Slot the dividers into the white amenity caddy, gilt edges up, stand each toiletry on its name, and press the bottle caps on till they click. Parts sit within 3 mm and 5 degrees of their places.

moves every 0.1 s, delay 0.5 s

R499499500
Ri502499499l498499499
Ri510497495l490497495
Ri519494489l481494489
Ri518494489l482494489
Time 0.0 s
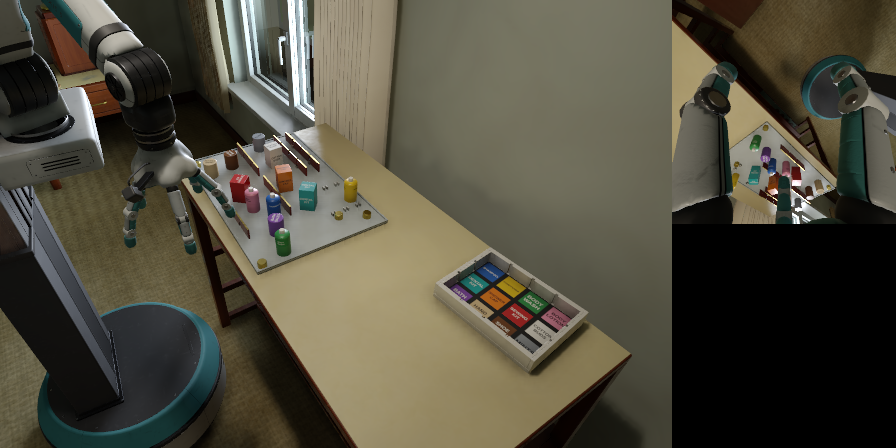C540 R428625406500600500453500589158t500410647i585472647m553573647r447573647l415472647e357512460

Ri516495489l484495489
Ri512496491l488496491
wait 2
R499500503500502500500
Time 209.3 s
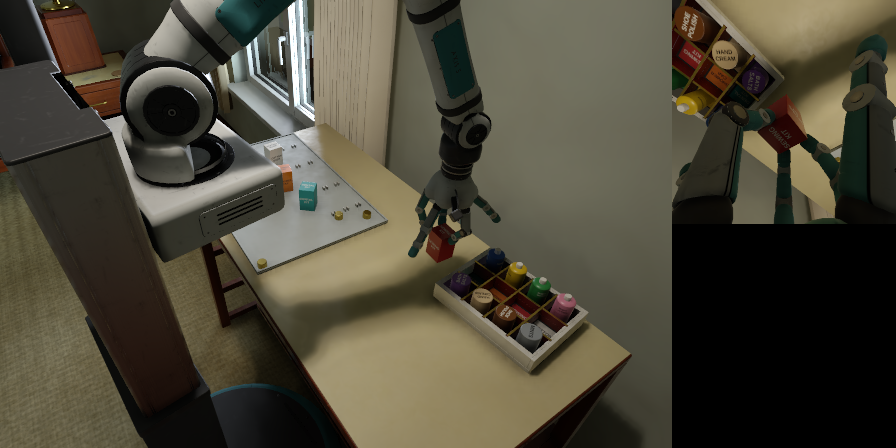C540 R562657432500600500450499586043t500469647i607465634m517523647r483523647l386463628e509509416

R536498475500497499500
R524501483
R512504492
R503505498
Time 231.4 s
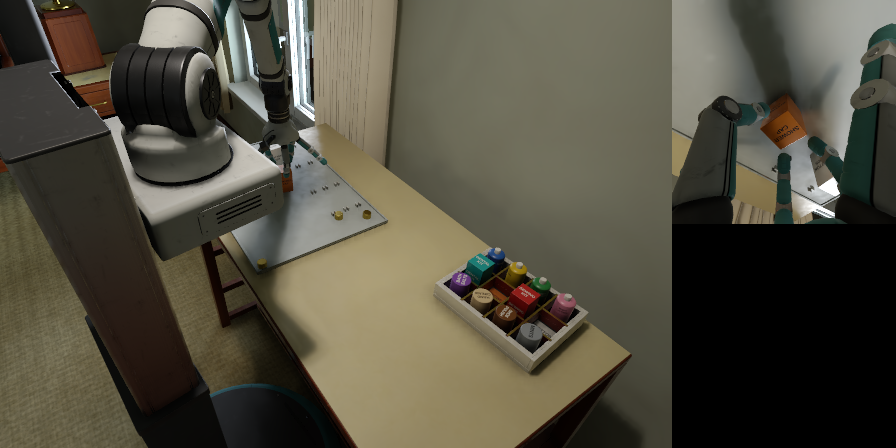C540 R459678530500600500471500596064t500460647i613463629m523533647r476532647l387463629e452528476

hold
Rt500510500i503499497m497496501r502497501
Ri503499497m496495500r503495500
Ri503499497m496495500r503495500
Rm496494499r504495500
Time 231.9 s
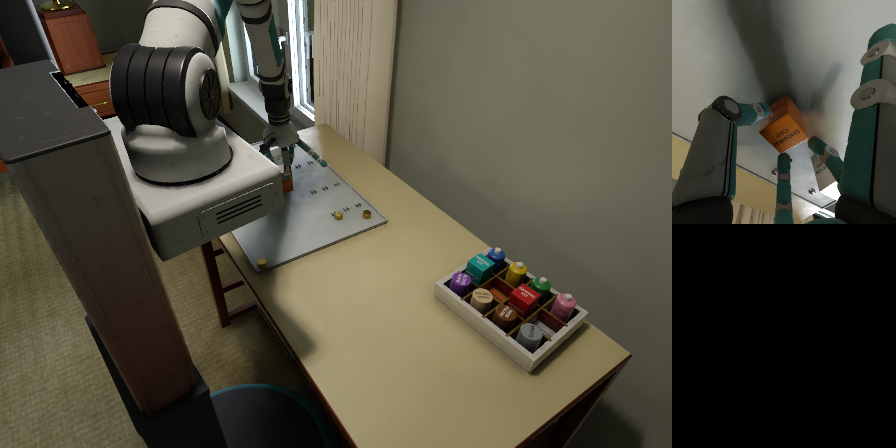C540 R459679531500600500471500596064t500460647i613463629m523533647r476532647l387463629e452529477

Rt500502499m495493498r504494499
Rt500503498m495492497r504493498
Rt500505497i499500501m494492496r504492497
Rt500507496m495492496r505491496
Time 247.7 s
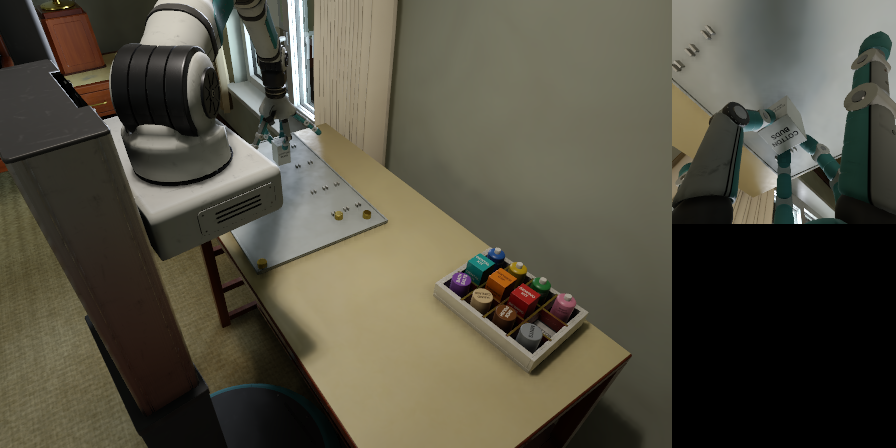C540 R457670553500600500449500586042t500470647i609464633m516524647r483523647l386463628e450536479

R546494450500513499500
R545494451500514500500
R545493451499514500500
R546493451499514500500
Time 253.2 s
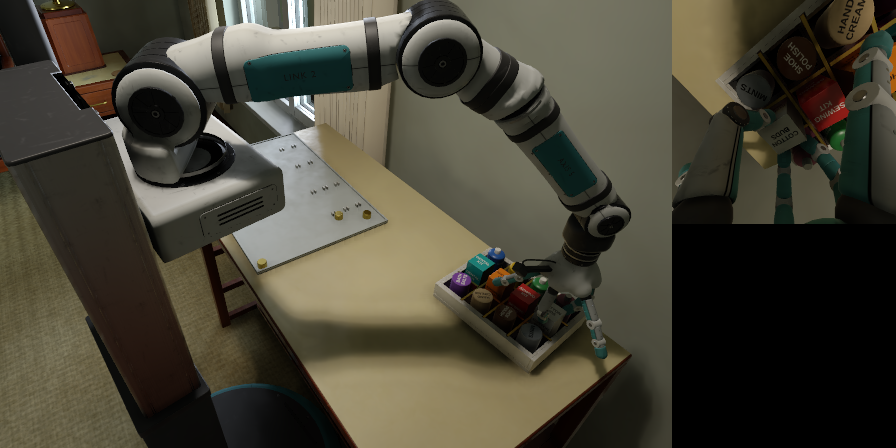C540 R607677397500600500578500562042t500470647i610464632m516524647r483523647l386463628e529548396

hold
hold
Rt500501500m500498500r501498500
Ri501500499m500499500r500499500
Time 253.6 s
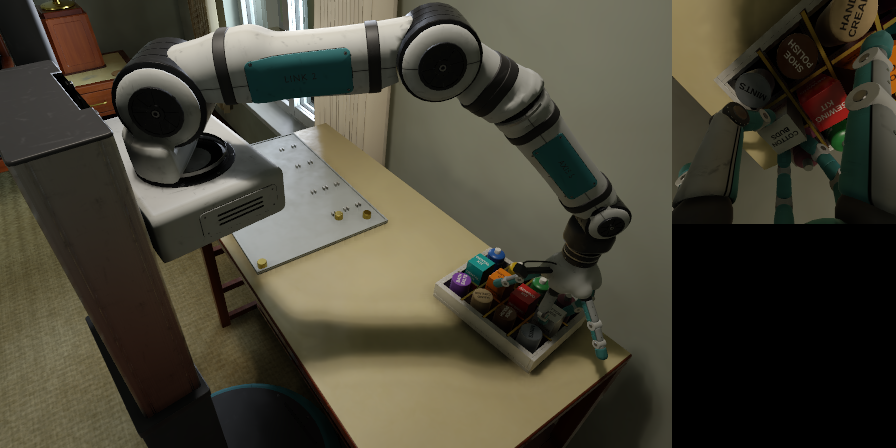C540 R608678397500600500578500562042t500470647i610464632m516524647r483523647l386463628e529549396

Rt500500499i501500500m500500499r499500500
R498499500t500500499m500500499
Ri501500499r499500500
Rt500499500i500500501m501501500r499501500
R499498500t500497500i498500502m502502500r498503499
R499497500t500493500i501500499m506506500r495507499
R499491500i502499498l501500501
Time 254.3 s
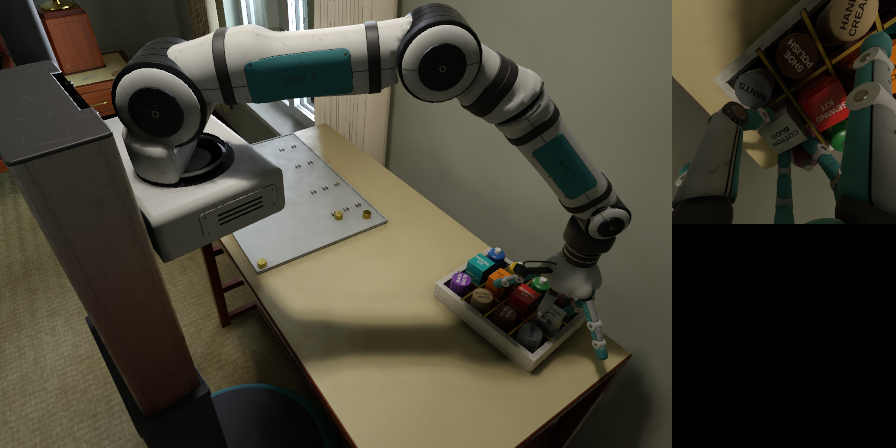C540 R608678397500600500578500562045t500468647i609465633m517525647r483525647l386463628e529549396

R497482501t500497500i503499497r497504500
R492471505i504499496
R484464511t500501500
R468467523500498500500
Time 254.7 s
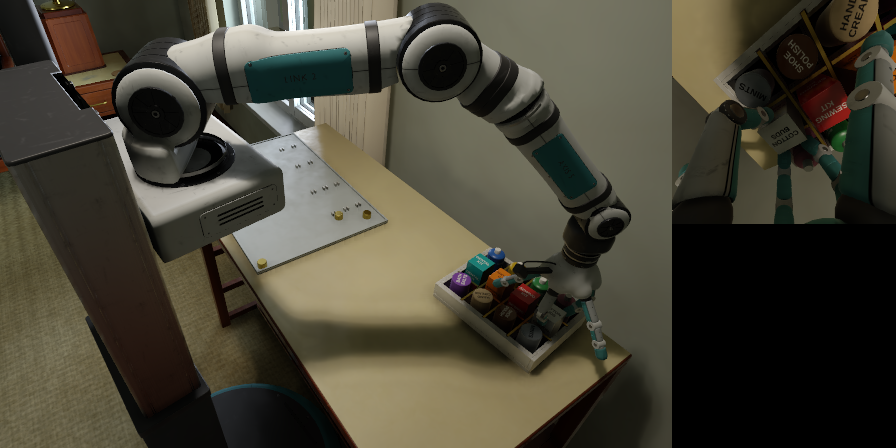C540 R608678397500600500578500562049t500466647i609464633m518526647r481526647l386463628e529549396

R452474535500497501500i503499498
R440485544500497501500
R433494548500497500500i503499497
R430500550500496501500
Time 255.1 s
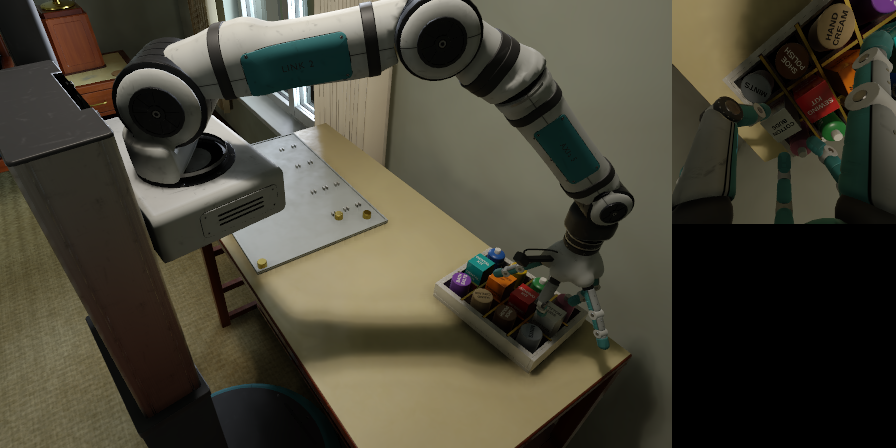C540 R606669399500600500578500562060t500461647i610464632m522531647r478531647l387463628e528542397

R430502551501495501500
R431504550501495501500
R431504550500495501500
R430504550500495501500
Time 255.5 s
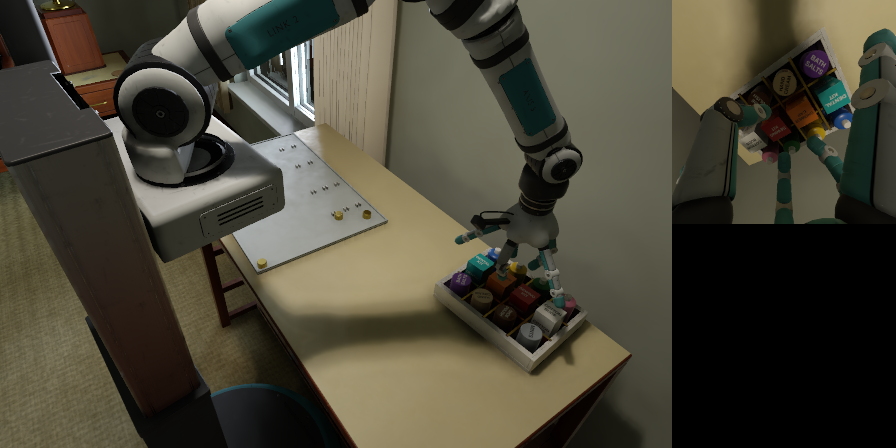C540 R584660414500600500576500565060t500462647i611464631m523531647r478531647l387463629e520521404

R431504550501495500500
R431504550501495500500
R431504550501495501500
R431504551501494501500
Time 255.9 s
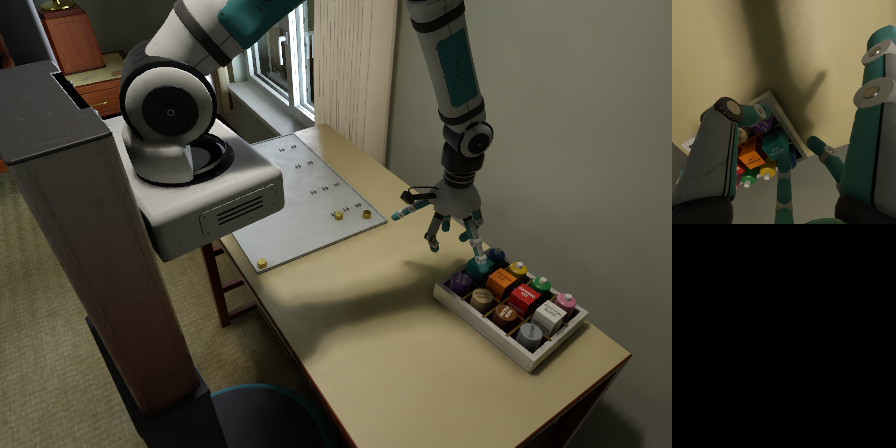C540 R554661436500600500571500570060t500462647i613464629m523531647r478531647l387463629e509510417

R432504551500494501500
R432504550501494501500
R431505550501494501500
R431504550501494501500
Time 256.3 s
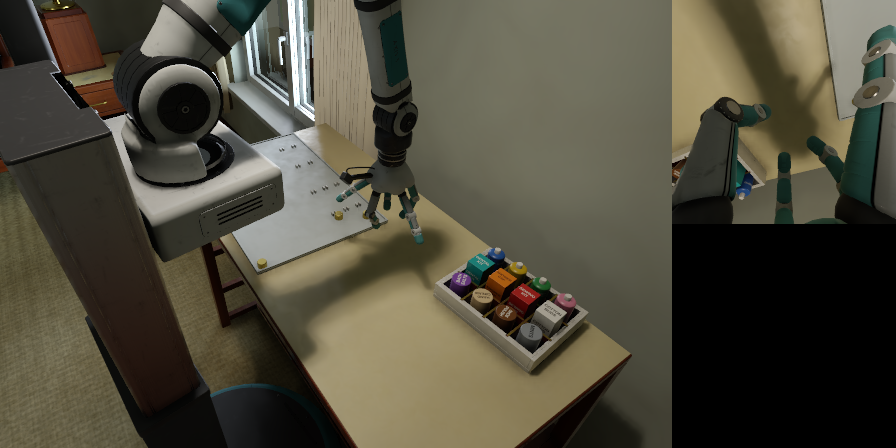C540 R524663458501600500566500575060t500462647i613464629m523531647r478531647l387463629e497505434

R432504551501495501500
R432504551501495501500
R431504551501494501500
R431504551500494501500
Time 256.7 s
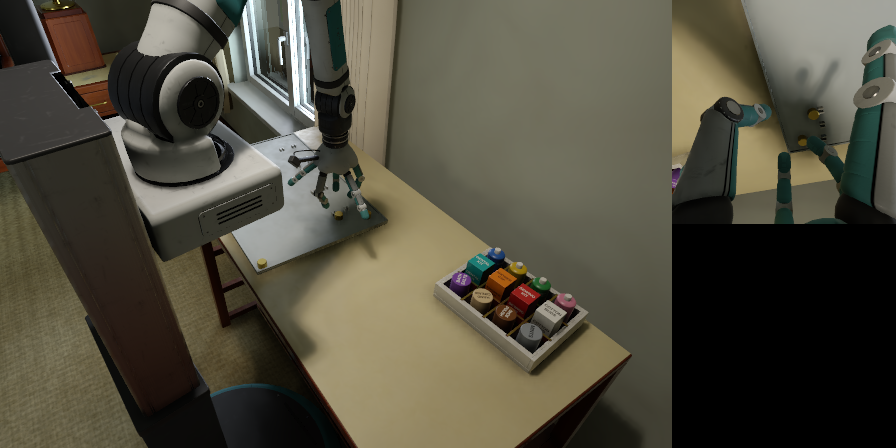C540 R494665479500600500559500581060t500462647i613464629m523531647r478531647l387463629e480505451

R431504551500495501500
R431504552501495501500
R431504552501495501500
R431504551501496501500
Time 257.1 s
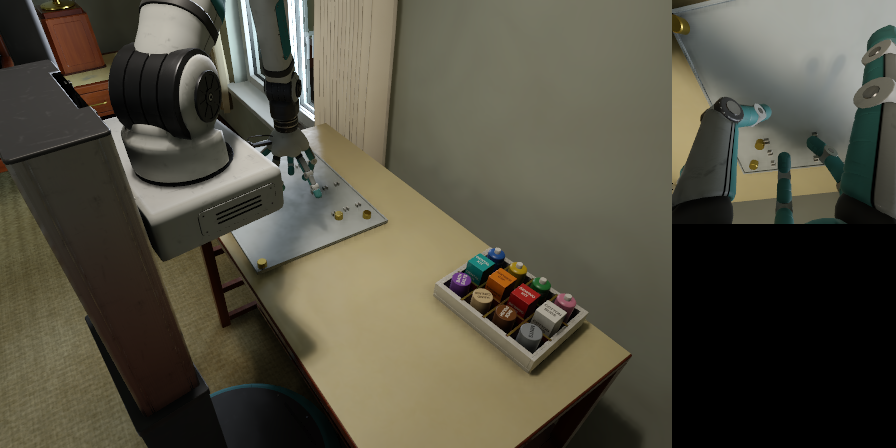C540 R460667504501600500551500586060t500462647i613464629m523531647r478531647l387463629e454510466

R432504551501496501500
R435506548501496501500
R439508545501497501500
R447513540501497501500
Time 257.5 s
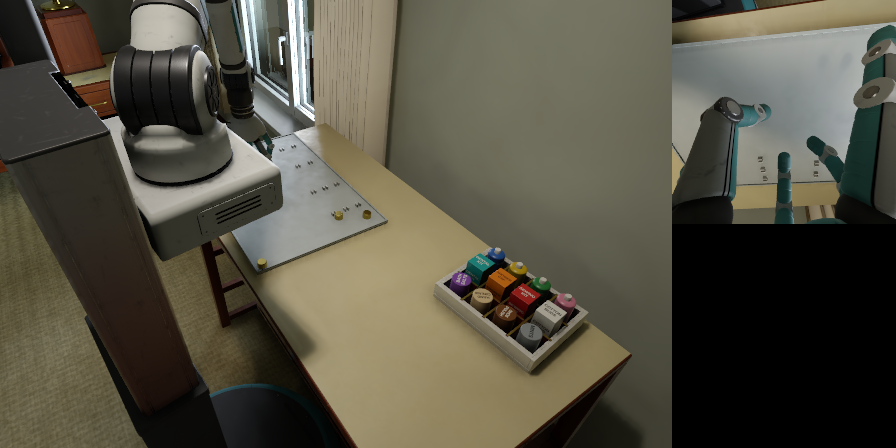C540 R434669523501600500546500589060t500462647i613464629m523531647r478531647l387463629e439516471

R455518534
R467522524501499500500
R480524514
R492520506
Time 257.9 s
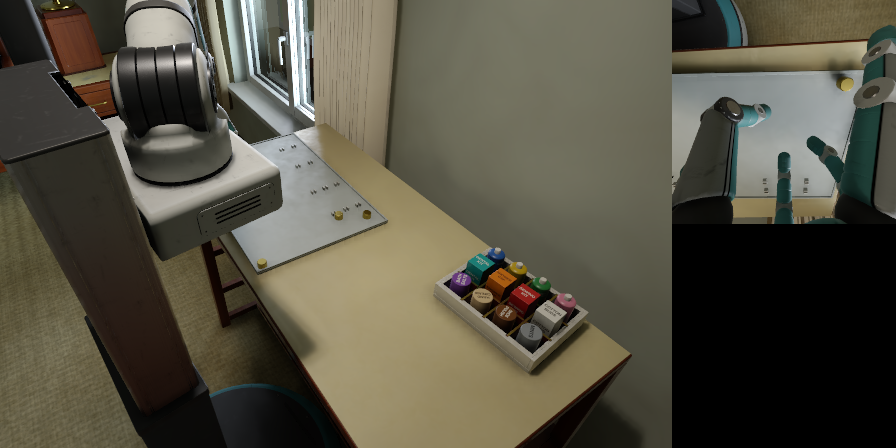C540 R405672543500600500540500592060t500462647i613464629m523531647r478531647l387463629e423531476

R498513502
R500507500
R500503499
R500501499
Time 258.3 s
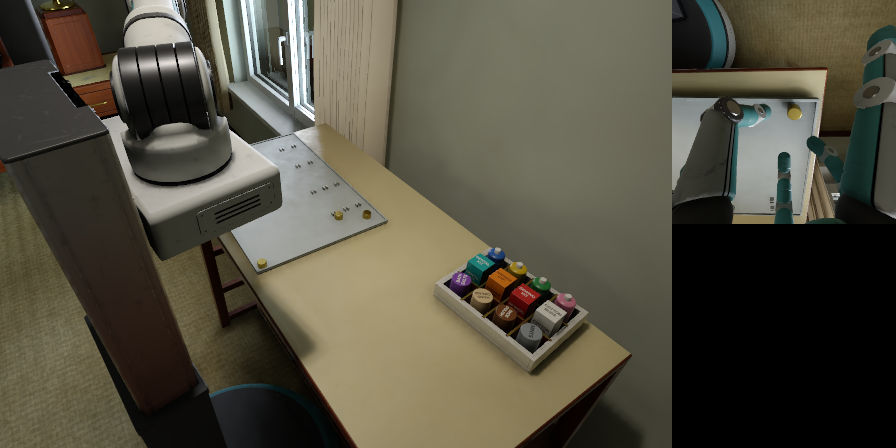C540 R387680556501600500538500593060t500462647i613464629m523531647r478531647l387463629e414553479

hold
hold
hold
hold
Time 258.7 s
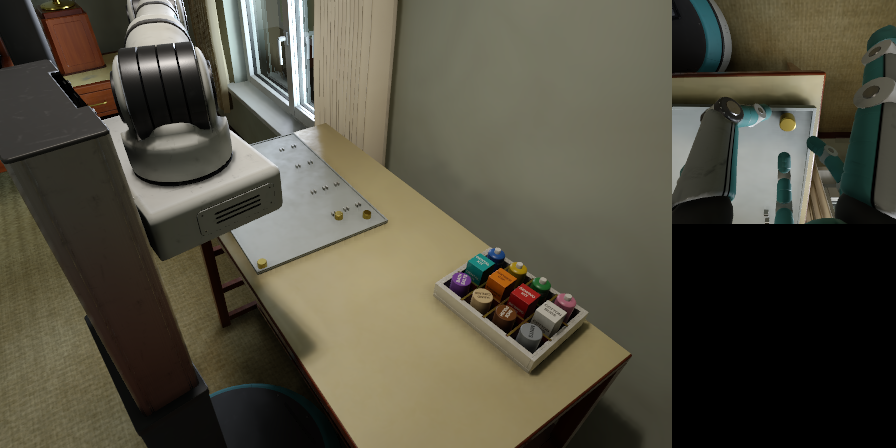C540 R386686558500600500538500593060t500462647i613464629m523531647r478531647l387463629e413562479

hold
R502498497
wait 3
R499506500t500503500m498497500r501498500
R499512502500500501500t500506500m496495500r503495500
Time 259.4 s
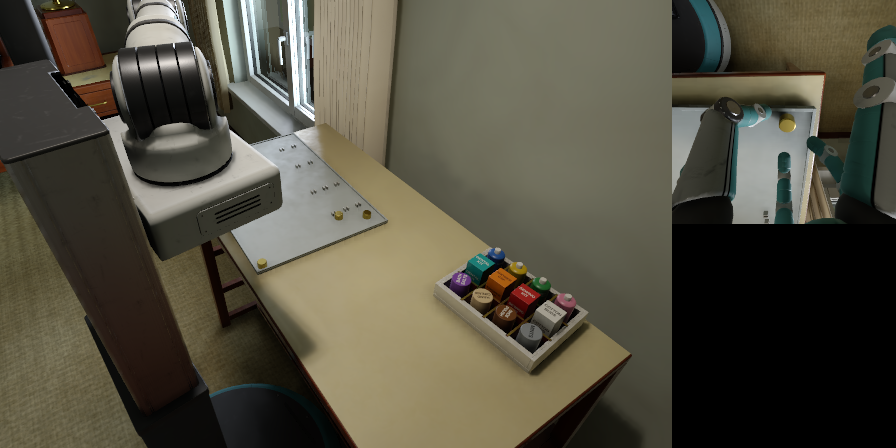C540 R386686558500600500538500593060t500462647i613464629m523531647r478531647l387463629e413563479

R499514501t500509500m494492500r505492500
R500511500t500511500m493491500r506491500
R500507499500500500500t500511500m493490500r507490500
R500504498t500511500m493490500r507490500
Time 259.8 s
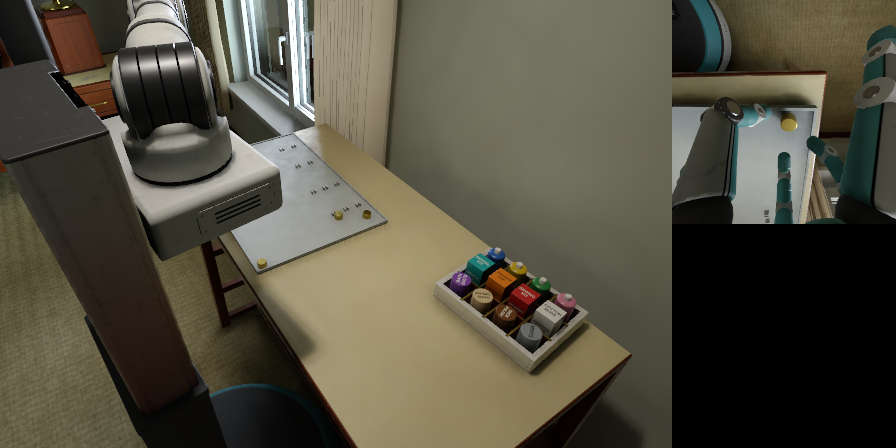C540 R386687558500600500538499593059t500463647i613464629m522531647r478531647l387463629e413563479

Rt500511500m493490500r507490500
R501502498t500505500m496495499r504495499
Rt500500499m499498499r503496499
Rt500508495i498500502m494492494r505494495l503501503
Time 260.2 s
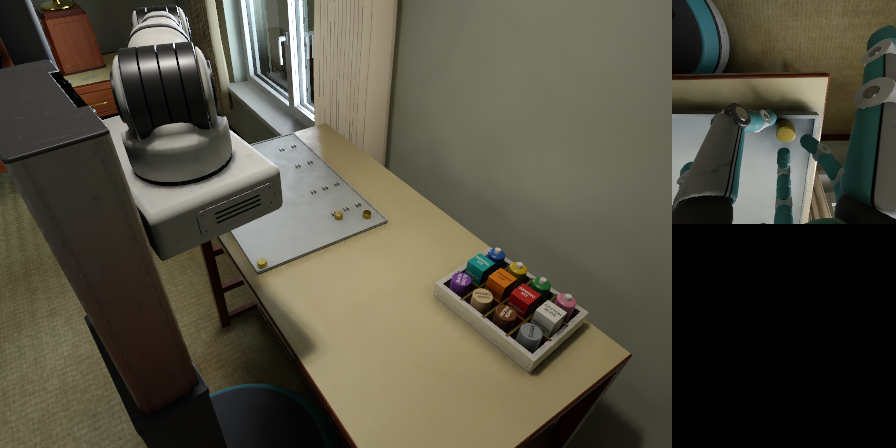C540 R386692558500600500538500593039t500473647i613464629m516523647r483523647l387463629e413569479

Rt500516491i494502505m490486491r509489492l506502505
Rt500523486m487482487r512484488l506502505
Ri494502505l506502505
Ri494502505l506502505
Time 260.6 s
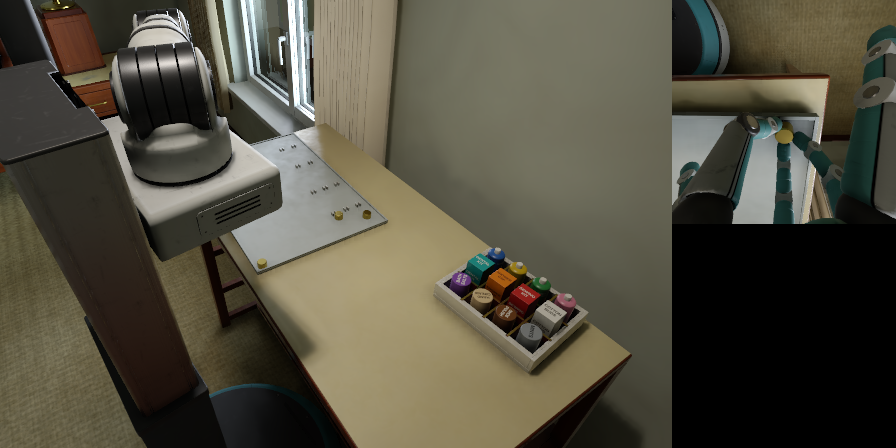C540 R386692558499600500538501593021t500482647i613464629m511515648r489515647l387463629e413571479

Ri494502505m488482487l506502505
Ri494502504l506502504
Ri494502504l506502504
Ri494502504l506502504
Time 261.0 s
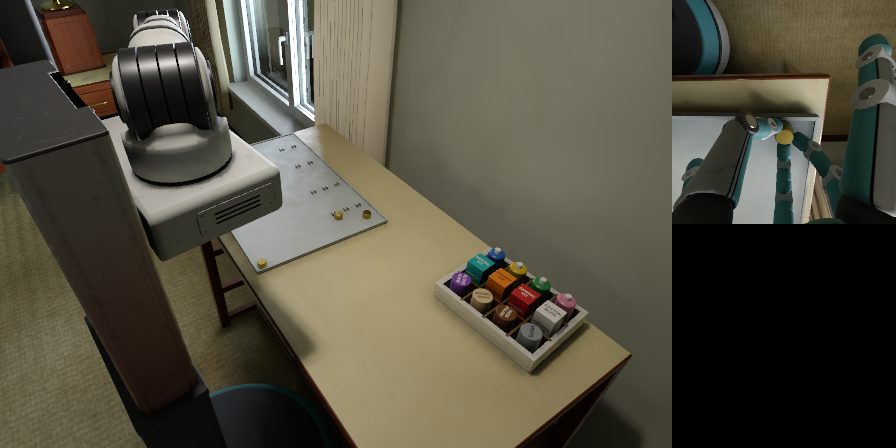C540 R386692558499600500538501593018t500484646i607465634m510514647r490514646l392465633e413571479

Ri494502504l507502504
Rl507502504
R501499498
R503493497i499500500m488481487l504502502
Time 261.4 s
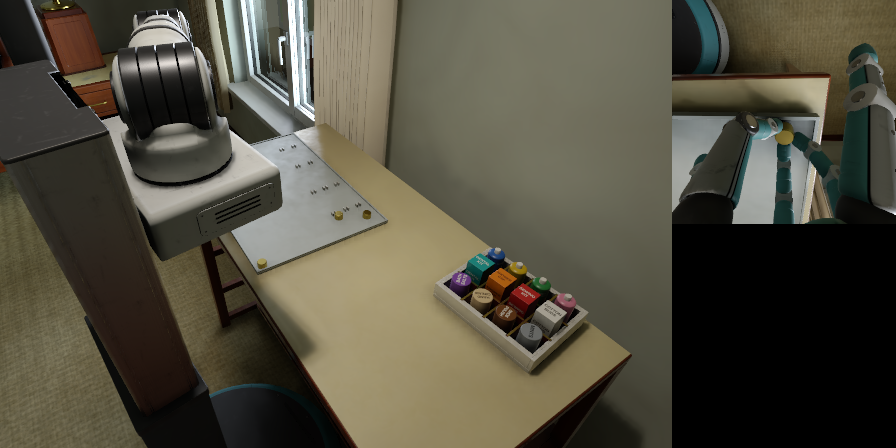C540 R386693558499600500538500593017t500484646i600467639m510514647r490513646l399467639e413571479

R508487494
R520485487
R534487479500499500500i498501501l502500501
R547489472
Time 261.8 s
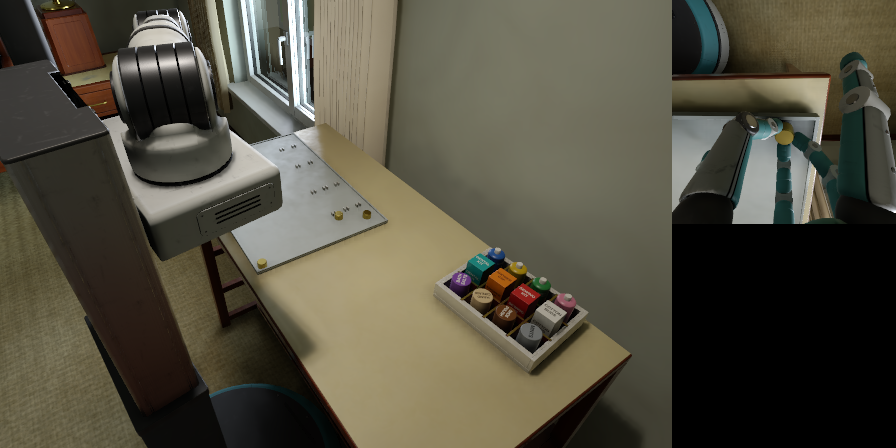C540 R386693558500600500538500593017t500484646i594469643m510514647r490513646l407470644e413571479

R555490467500498500500i497501501
R559492465
R559492464499498499500i498501501
R559493464499498499500
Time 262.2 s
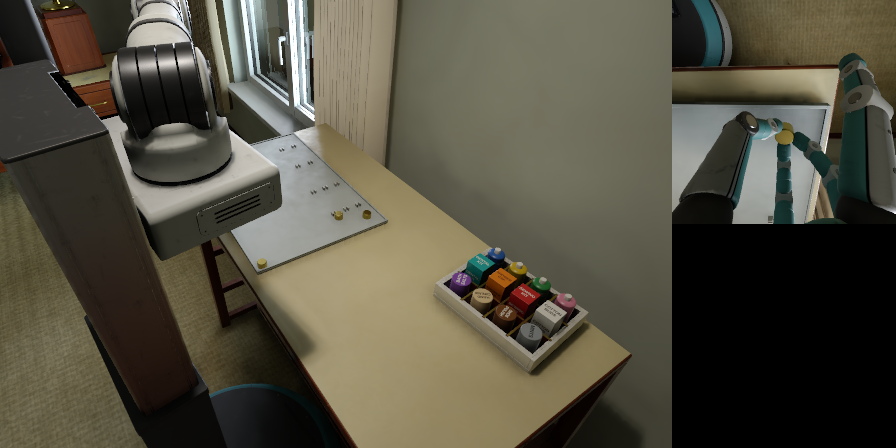C540 R392688555500600500538500593017t500484646i594469643m510514647r490513646l410471645e415562480

R559493465500498500500
R558493465500498500500
R558493465499498499500
R558493465499498499500
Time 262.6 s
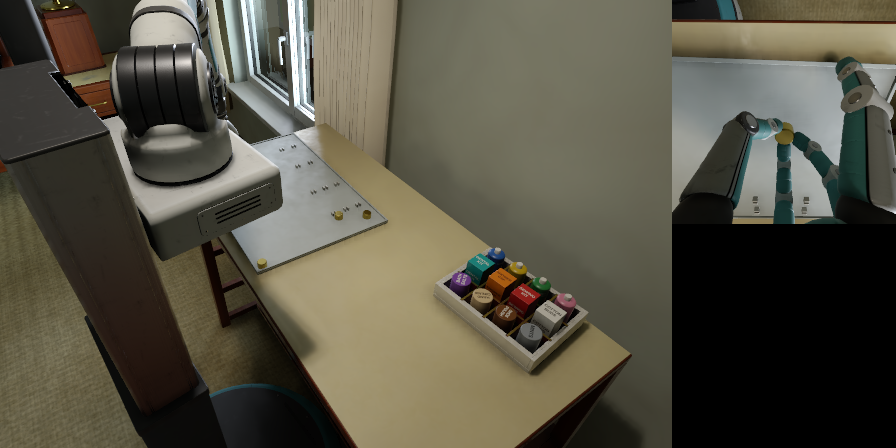C540 R419684540499600500535500594017t500484646i590471645m510514647r490513646l411471645e429539480

R558493465500497499500
R559493464500497499500
R559493464500497500500
R558493465
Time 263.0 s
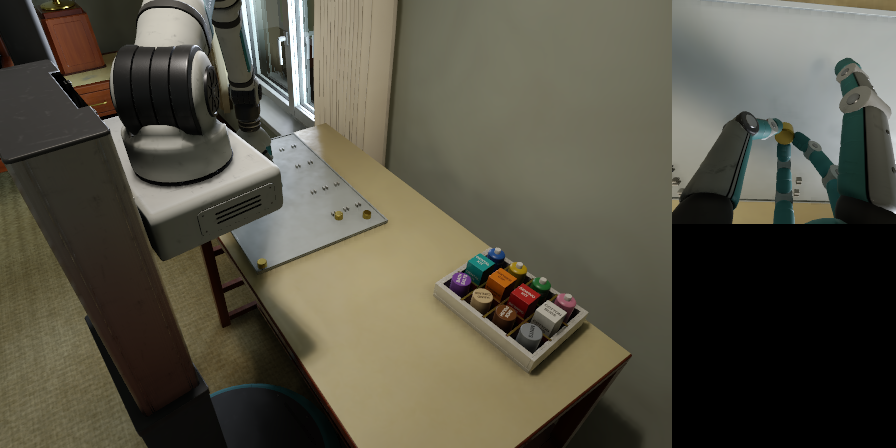C540 R445682525499600500532500595017t500484646i590471645m510514647r490513646l411471645e444529477

R558493466500498499500
R558493465499497499500
R558493465499497499500
R558493465500498499500
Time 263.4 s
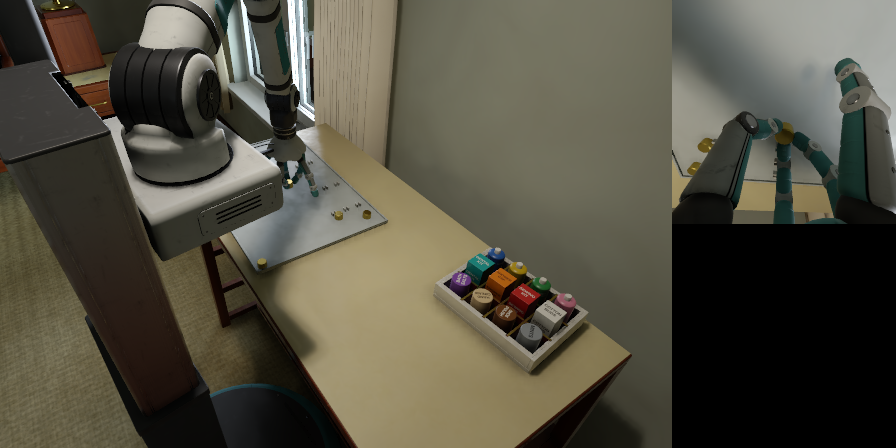C540 R468680512499600501528500596017t500484646i590471645m510514647r490513646l411471645e457523473

R558493465500498499500
R559492465500497499500
R559493465
R559493465499498500500
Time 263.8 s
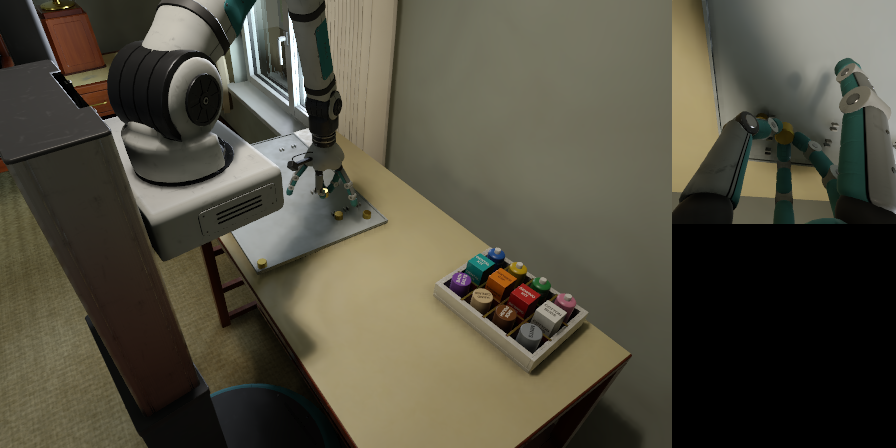C540 R493677498499600500525500597017t500484646i590471645m510514647r490513646l411471645e475519465

R559493465499498500500
R559493466500498499500
R558493466500498499500m489480486r510484489
R558493465500498499500
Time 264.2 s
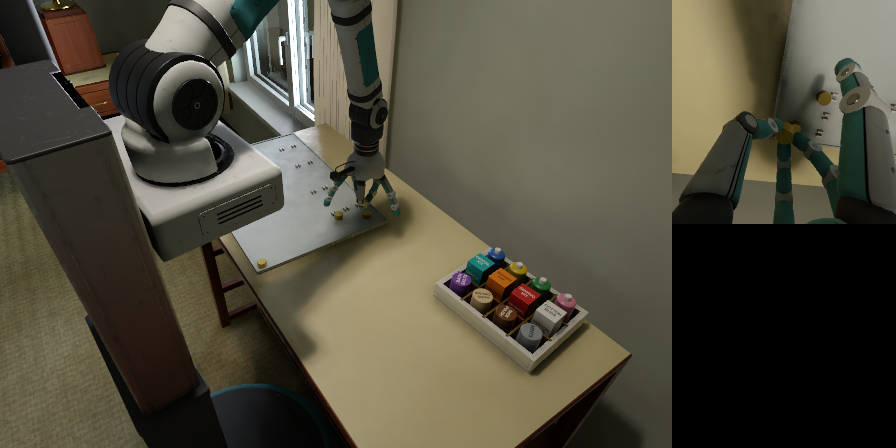C540 R519674483500600501521499598017t500484646i590471645m510514647r490513646l411471645e491518454

R558493465500498499500
R559494465500498499500
R558494465499498499500
R556495467
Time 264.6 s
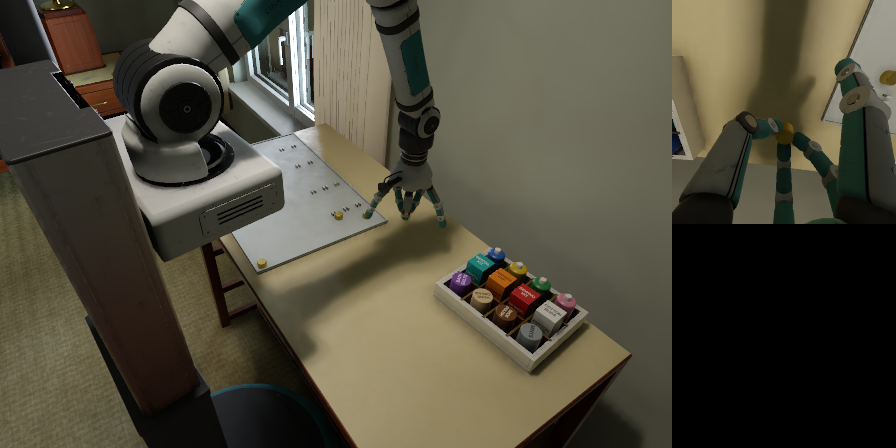C540 R548671467499600501517499599017t500484646i590471645m510514647r490513646l411471645e506520438

R551496470500499500500
R539499476500499500500
R526501483
R513504492
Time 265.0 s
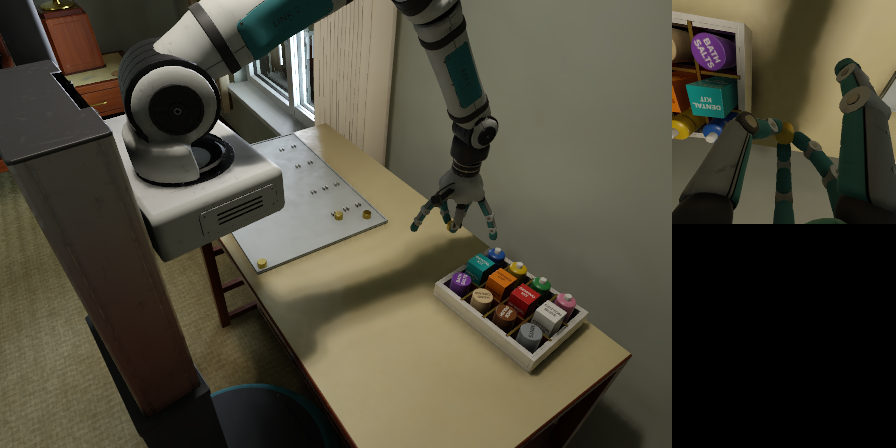C540 R574669452500600501514499599017t500484646i590471645m511514647r490513646l411471645e516526427

R504505498
R499505500
R499501500500500499500
hold
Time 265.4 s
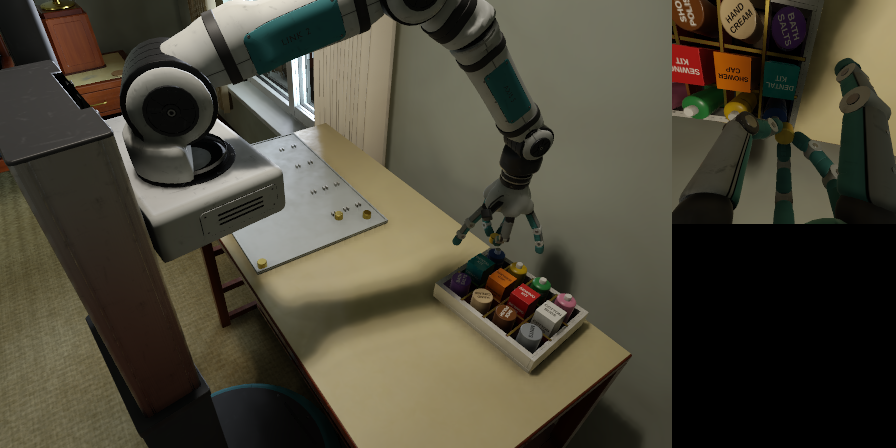C540 R592668442499600501513499599017t500484646i590471645m511514647r490513646l411471645e522534420

hold
hold
hold
R498500501
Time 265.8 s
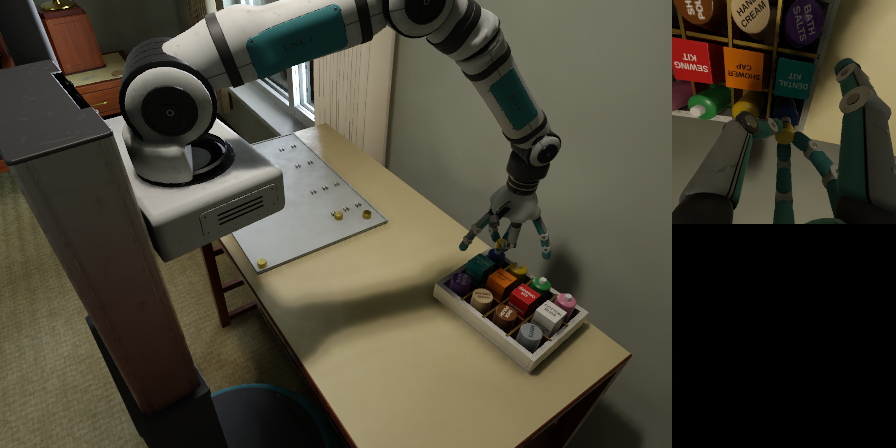C540 R593671441500600500513500599017t500484646i590471645m511514647r490513646l411471645e523537420

hold
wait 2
R498499498501500501500
R496499498
R497499498501500501500
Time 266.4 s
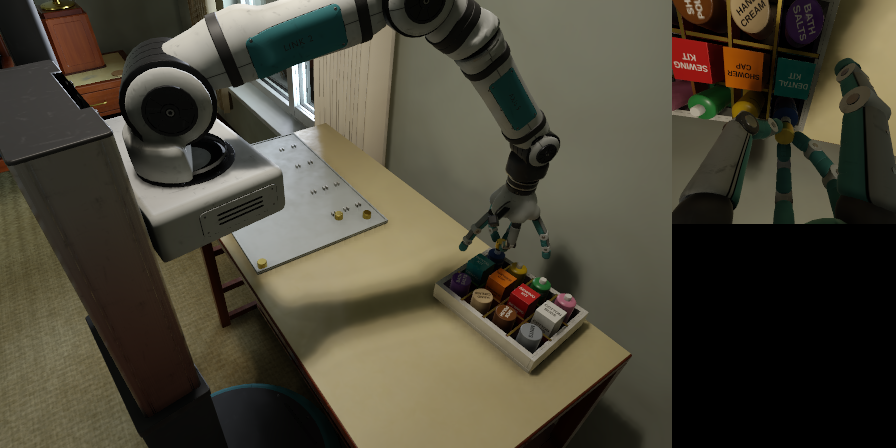C540 R593671441500600501513500599017t500484646i590471645m511514647r490513646l411471645e523536420

R498500499
hold
hold
hold
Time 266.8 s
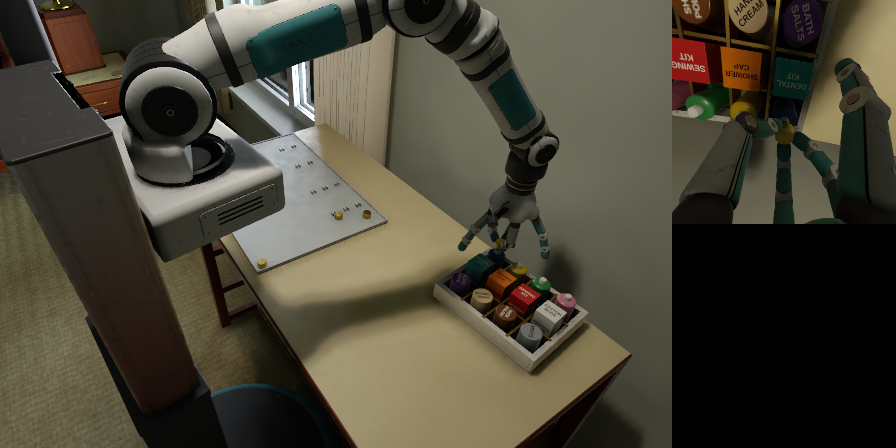C540 R592671441499600501513499599017t500484646i590471645m511514647r490513646l411471645e523537420

R499499499
R499501499
R499503499t501521487r510485490
R500505499t501521487
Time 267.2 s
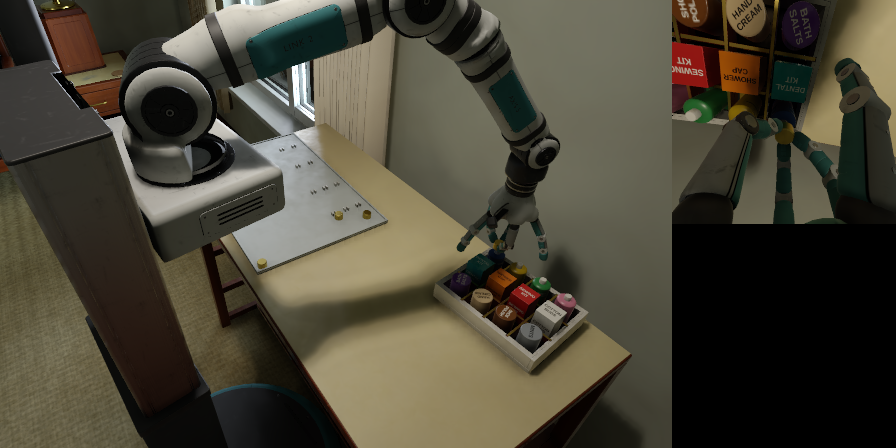C540 R592671441498600502513498599017t500484646i590471645m511514647r490513646l411471645e523537419

R500506499t501521487
R499507499t501522486
R498507499
R497507499
R496508499t501521486
R497509499499500500500t501521486m488481487
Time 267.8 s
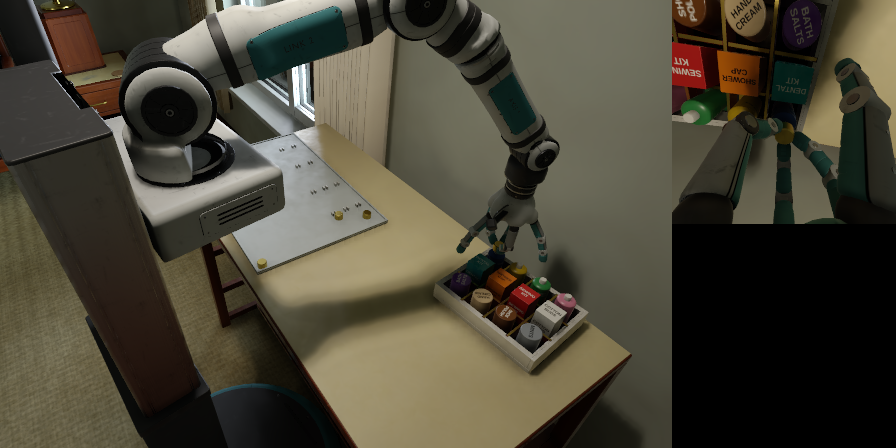C540 R592673441498600502513498599017t500484646i590471645m511514647r490513646l411471645e523538419

R496510499t501521487
R496510499t500521487m487483488r511484489
hold
hold
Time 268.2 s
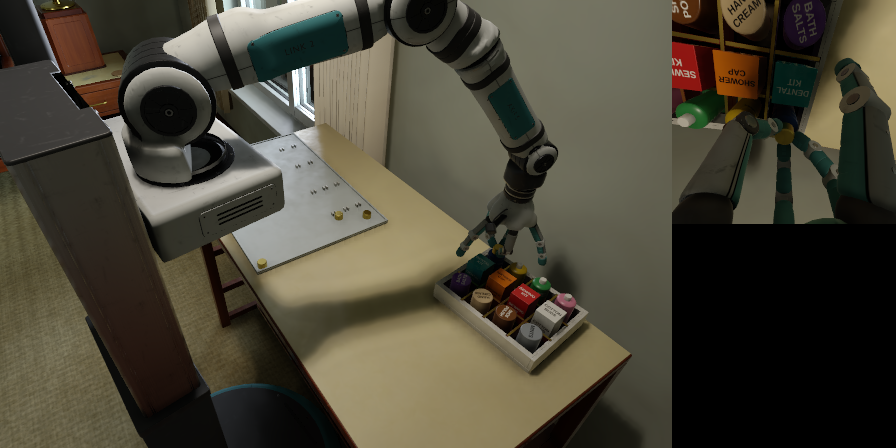C540 R592675441499600502513498599017t500484646i590471645m511514646r490513646l411471645e524540419

hold
R498503499t500517490m490487491r509489492
R499499499t500506497m497495497r503496497
R499498500t500499500m501500500r499500500
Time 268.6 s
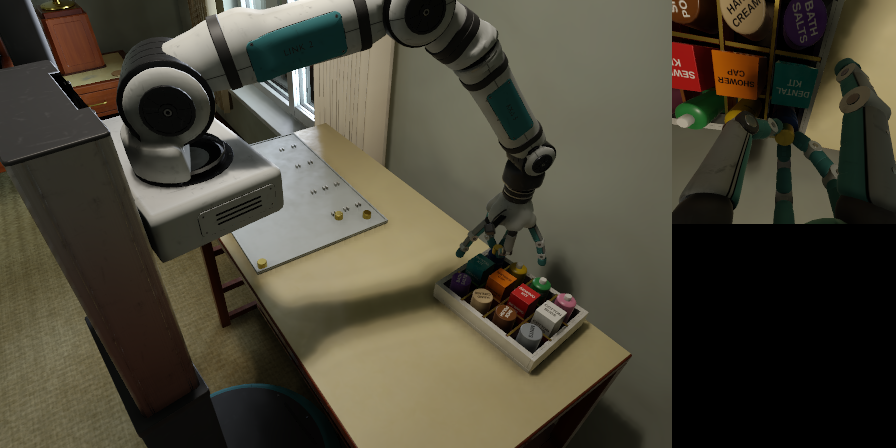C540 R592675441500600501513499599017t500484645i590471645m511514646r491513645l411471645e524540420

hold
Rt500500499m500500499r499500500
R499499499t500500499m500501499r500501499
Rt500498500m501502500r499503500
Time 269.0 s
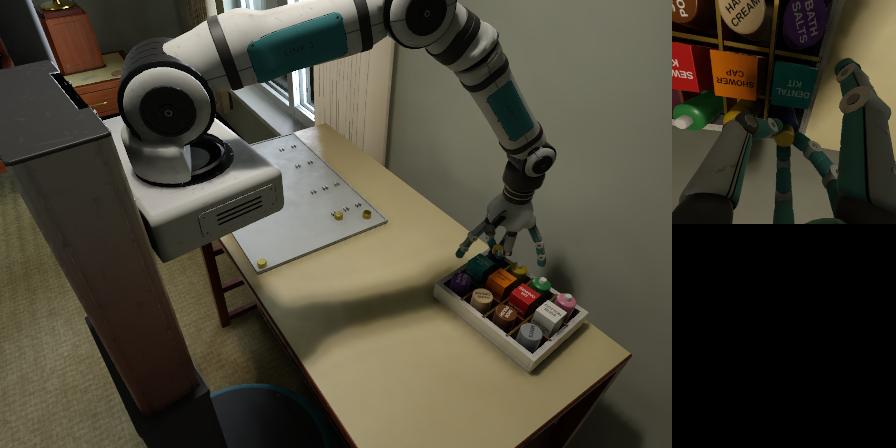C540 R592676441499600501513499599017t500483645i590471645m510514646r490512645l411471645e524540420

R499498499t500493500i508497496m504506500r496507500l492498496
R499491499t500488500i513495492m506509500r493510501l487496492
R497483501t500492500i514495491l482494488
R490476507500499500500t500496501i513496491r497505501l486496490
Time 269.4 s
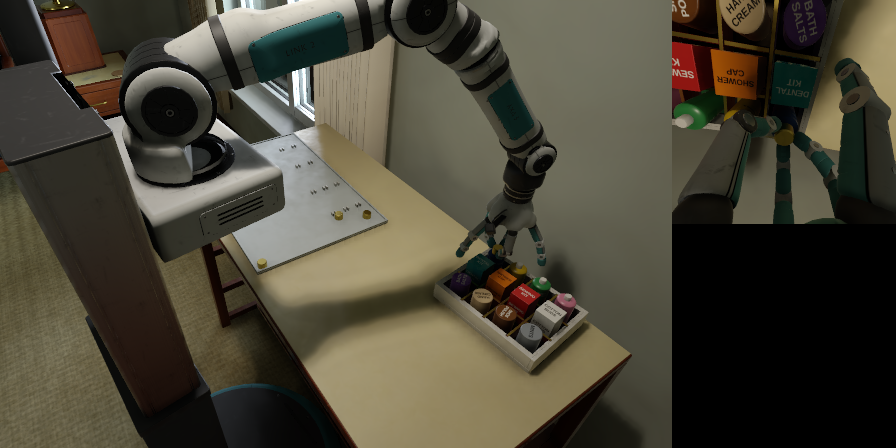C540 R592675441499600501513499599022t500481646i590471645m512515646r489514645l411471645e524540420

R480475514500496500500i511496491m501502501l488497491
R466482525500489500500i508497493l493498495
R454494534500482500500l496498496
R449504538500477500500l498499498
R449509538500474500500i502500499
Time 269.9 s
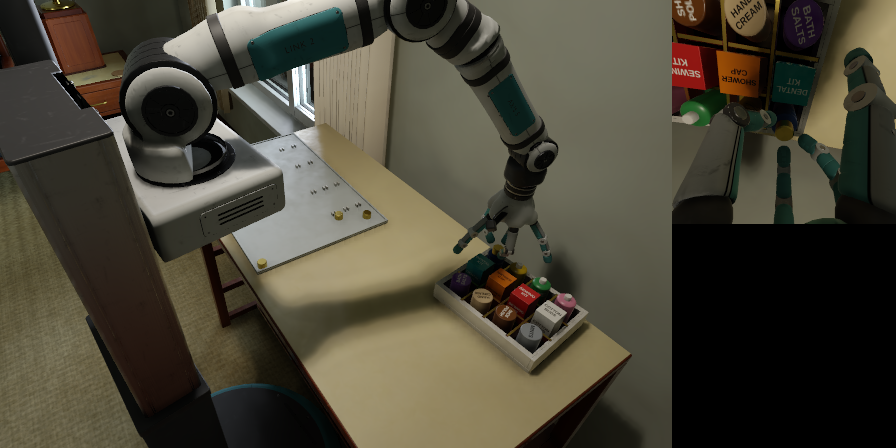C540 R592672441499600501513499599040t500471646i600467639m516523646r484522646l400467639e523537419

R450513537500472500500
R450514537500471500500
R450515537500471500500
R450515537501471500500
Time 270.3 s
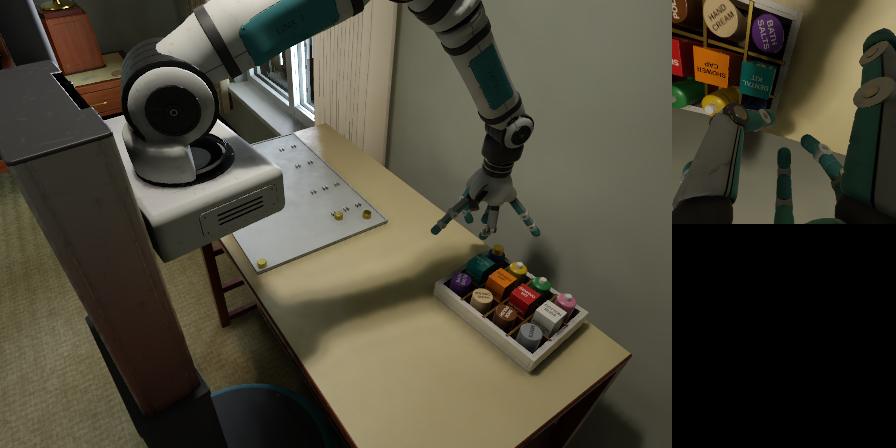C540 R575665453499600501493499600044t500470647i611463630m518525647r483524646l388464630e514524428

R450515536501473500500
R451515535501475500500
R453515534500478500500
R457515531500482500500
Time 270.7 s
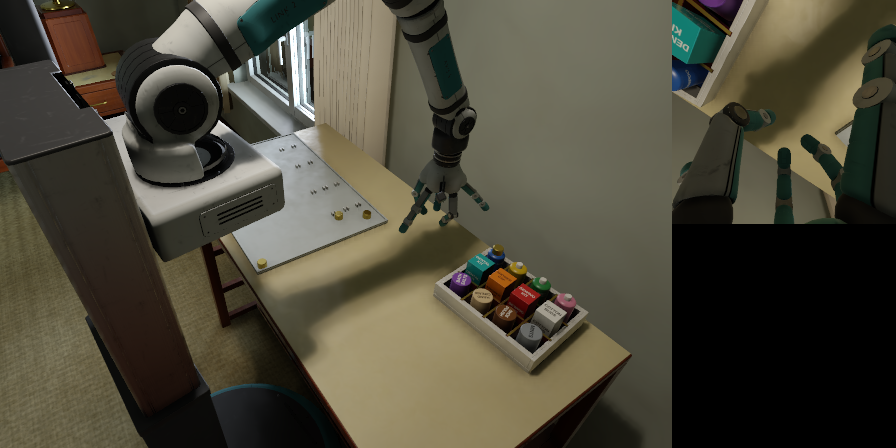C540 R556671467500600500457500590044t500470647i613463629m518525647r483524646l387463629e509523437

R467513524501488500500
R478511515501494501500
R490509507
R497507502
